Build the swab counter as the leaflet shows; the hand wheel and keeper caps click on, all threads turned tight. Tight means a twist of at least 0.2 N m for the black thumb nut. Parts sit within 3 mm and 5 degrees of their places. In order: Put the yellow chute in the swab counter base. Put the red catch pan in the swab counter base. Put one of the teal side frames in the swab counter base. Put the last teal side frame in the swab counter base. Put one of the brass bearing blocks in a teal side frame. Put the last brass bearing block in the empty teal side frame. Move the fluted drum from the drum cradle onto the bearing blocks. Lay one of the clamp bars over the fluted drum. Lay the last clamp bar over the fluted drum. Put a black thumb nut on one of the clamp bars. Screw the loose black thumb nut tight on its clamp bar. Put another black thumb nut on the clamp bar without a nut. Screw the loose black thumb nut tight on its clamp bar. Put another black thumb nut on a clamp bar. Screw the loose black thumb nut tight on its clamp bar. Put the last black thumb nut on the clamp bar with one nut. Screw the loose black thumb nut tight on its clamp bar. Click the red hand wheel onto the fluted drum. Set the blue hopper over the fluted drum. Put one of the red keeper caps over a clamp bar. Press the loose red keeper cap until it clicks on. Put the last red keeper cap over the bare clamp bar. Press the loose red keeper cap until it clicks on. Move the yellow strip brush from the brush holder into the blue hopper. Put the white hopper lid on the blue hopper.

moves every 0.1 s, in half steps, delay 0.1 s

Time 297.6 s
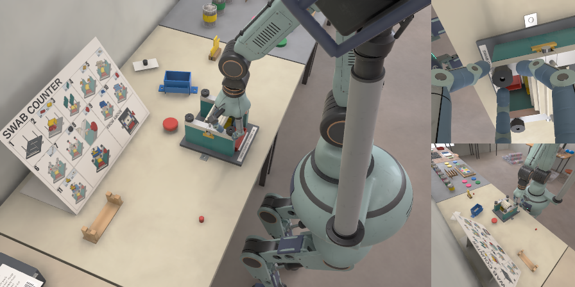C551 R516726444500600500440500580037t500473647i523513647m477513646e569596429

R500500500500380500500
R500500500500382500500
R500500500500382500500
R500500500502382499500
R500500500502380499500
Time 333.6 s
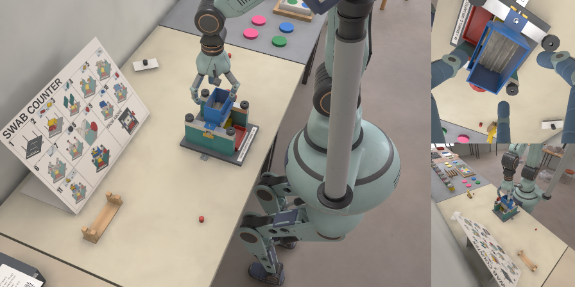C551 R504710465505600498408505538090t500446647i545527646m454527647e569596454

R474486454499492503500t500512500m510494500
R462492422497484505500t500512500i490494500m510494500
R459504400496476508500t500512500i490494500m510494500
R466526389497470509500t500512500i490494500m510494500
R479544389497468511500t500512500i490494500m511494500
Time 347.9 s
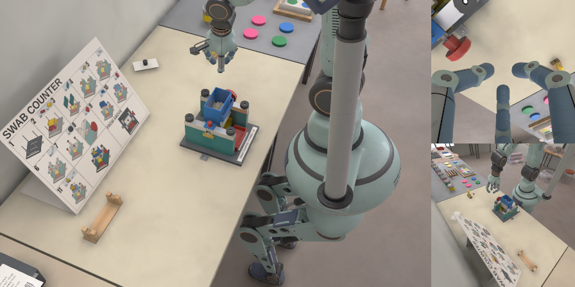C551 R509716506500598521488479597026t500479647i518511647m482510647e563597457

R520558599500468500500
R520562601500466500500
R520562599501468502500
R520564601501468502500
R520560601501470502500
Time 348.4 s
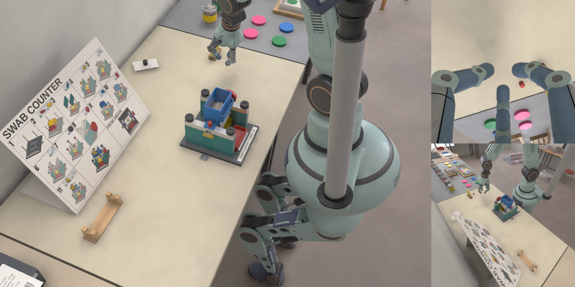C551 R514732533493598518459481589026t500479647i518511647m482510647e551605476

R521556603503472501500
R520550599503476501500
R518544587503482501500
R514534569503486501500
R510524549503490501500
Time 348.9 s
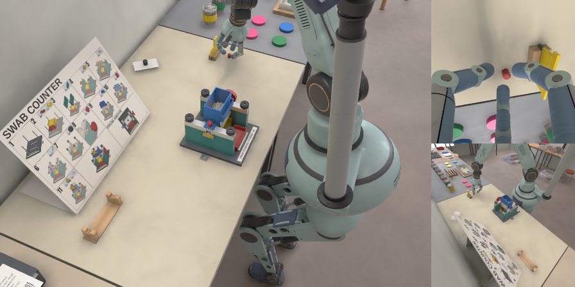C551 R519745558488598516442480579026t500479647i518511647m482510647e547616496

R504514524
hold
R500500500500500500500
hold
hold
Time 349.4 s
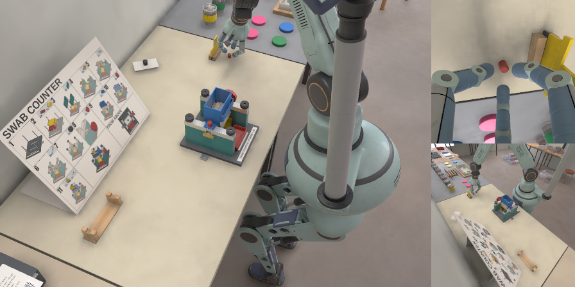C551 R519747561487598516440479578026t500479647i518511647m482510647e547618499

R497514499
R497528497499502498500
R499528498
R500520500
hold
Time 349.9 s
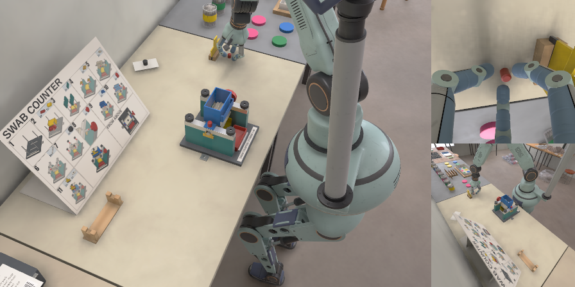C551 R519752560488598516441480578026t500479646i518511647m482510647e545621502

R500504500
hold
Rt500498501
Rt500504501i495497500m505497500
Rt500509501i491495500
Rt500504501i495497500m505497500
Rt500505500i495497500m505497500
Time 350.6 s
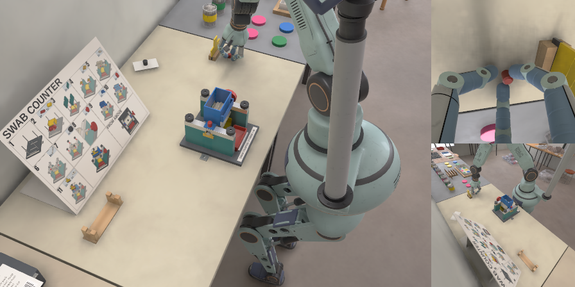C551 R519752560488598516441480578014t500487647i513507647m485508647e545621502

Rt500501499i497498498m503498498
Rt500505497i491496495m508496495
R500498500t500509495i486493492m514493492
R501482496500496500500t500510494i483492490m517492490
R500466487499490498500t500508496
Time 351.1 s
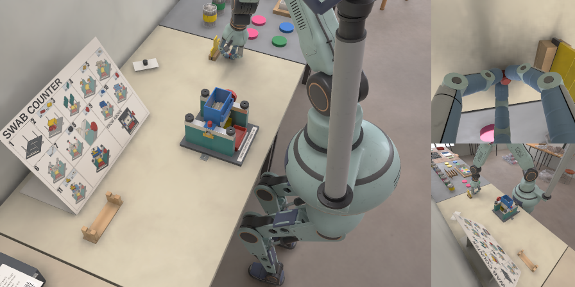C551 R519751560488598516440480577007t500492644i512504646m487505646e545620501

R498456463497474497500i484494491
R496450436496456495500
R495450413496440493500
R495454401493430492500m517494491
R494458399492422494500
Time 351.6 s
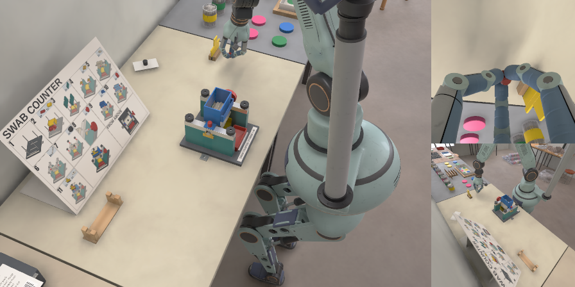C551 R519738541488599507411486544007t500492644i511504646m487505646e549609486

R491460396491414497500
R489458396490412501500
R486456397490410503500
R484456398489408506500
R480458399490412509500
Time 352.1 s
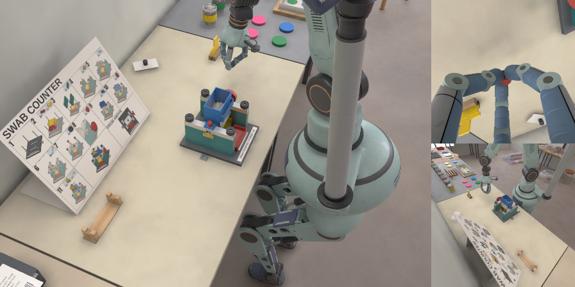C551 R516726512488599489408485465007t500492644i511504646m487505646e556601470

R481466397492416513500i483495491
R486476391490420514500
R490488398490434514500
R493496408492446513500
R497502427495460510500
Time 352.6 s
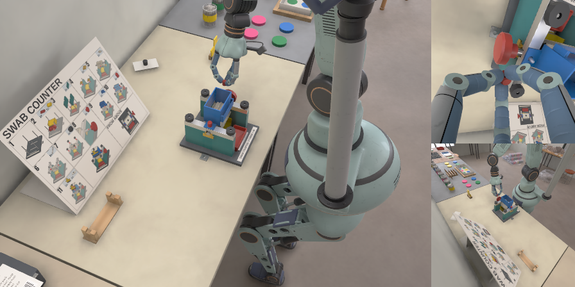C551 R513721485489596474452472417007t500492644i511504646m487505646e562597459

R500506448496474508500
R500504475497488503500
hold
R500500500
hold
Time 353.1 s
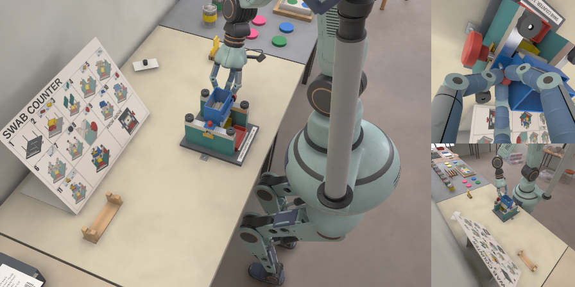C551 R513721478489595471463469412007t500492644i511504646m487505646e563597458

hold
R500506500499500503500t500506497i483496490m518495490
R502510499
R502510499
R500510500i483496491
hold
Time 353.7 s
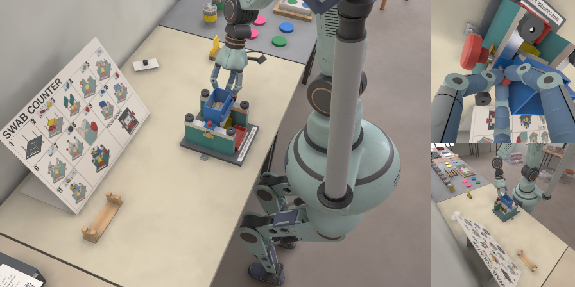C551 R513723478488595471463468412007t500492644i511504645m487505646e562597459

R499502498
hold
R502502499
R501502502i482496491
hold
